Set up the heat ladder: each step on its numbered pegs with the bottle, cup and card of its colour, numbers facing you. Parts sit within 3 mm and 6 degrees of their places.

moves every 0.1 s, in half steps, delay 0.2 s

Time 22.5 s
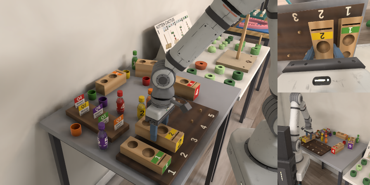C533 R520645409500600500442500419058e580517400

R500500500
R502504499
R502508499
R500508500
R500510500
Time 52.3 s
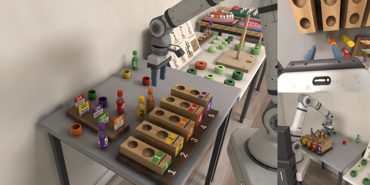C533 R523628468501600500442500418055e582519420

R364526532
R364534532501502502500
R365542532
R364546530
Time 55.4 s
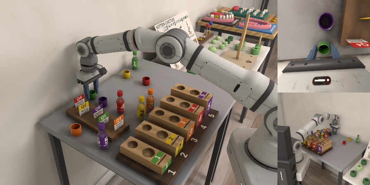C533 R450655485500600500441500419040e529577441

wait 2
R502488499
R501470497
R505440493
R510416481
R530410453
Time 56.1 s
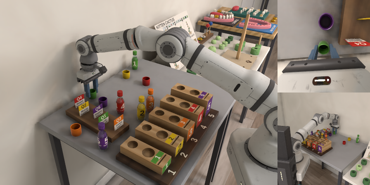C533 R450652484500600500441500419038e530575441

R546424424
R560452403
R566480393
R568496388499502498500
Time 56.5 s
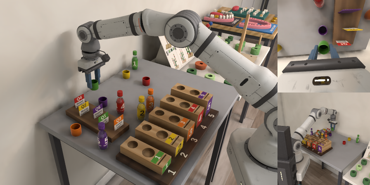C533 R456636475500600500442500419038e537557434

R570500387
R570500387
R570500387498502501500
R570500387
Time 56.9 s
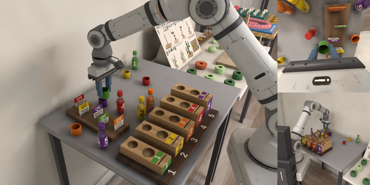C533 R471633452500600501441501419038e549537420

R570500387
R568500388499502498500
R568500388
R568500388
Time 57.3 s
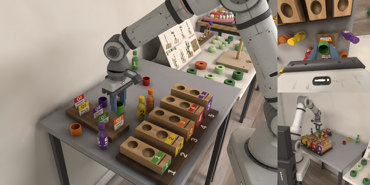C533 R486633428499600501440500420038e562525408

R569502390
R564508397497502499500
R556514408
R537520436
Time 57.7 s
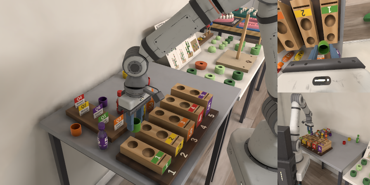C533 R501634405499600501439500421038e574519398

R518524466
R507524487
R501520497
R500512500
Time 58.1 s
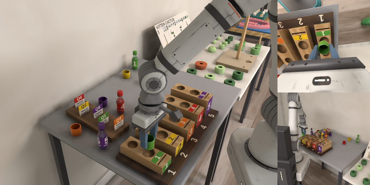C533 R510638391500600500438500421038e579517394

hold
hold
R500500500
hold
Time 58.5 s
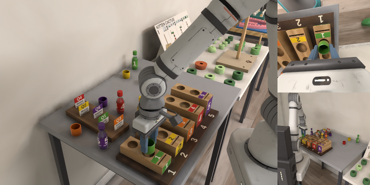C533 R510641390500600500438500421038e577518394

hold
R500502500
R501506497
R501508497
R500508500
R500510500
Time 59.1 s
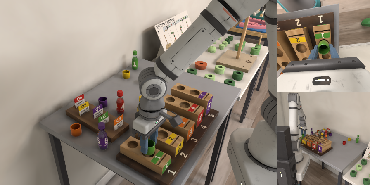C533 R510642390500600500438500421038e576518394

R500512500
R500512500
R500510500
R500508500
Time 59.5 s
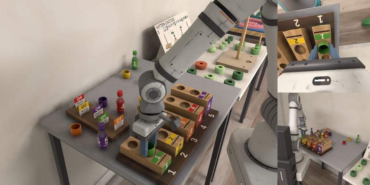C533 R510644390500600500438500421038e574519394

R500506500
hold
hold
R500502500500500500512
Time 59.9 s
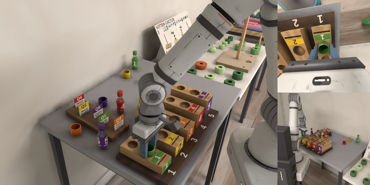C533 R510645390500600500438500421038e573519394

R500500500
hold
hold
hold
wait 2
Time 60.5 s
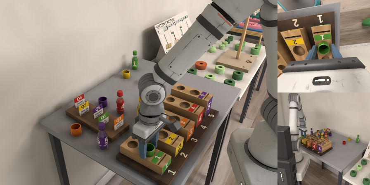C533 R510645390500600500438500421050e573519394

hold
R500486500500500500505
R501468502
R499438512
R497418529
R491430565
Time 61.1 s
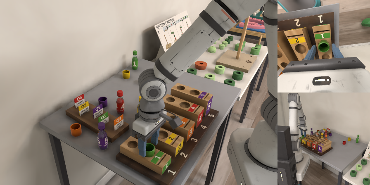C533 R510641390500600500438500421055e575518394

R485456600
R480482626
R480496634502500499500
R482502638
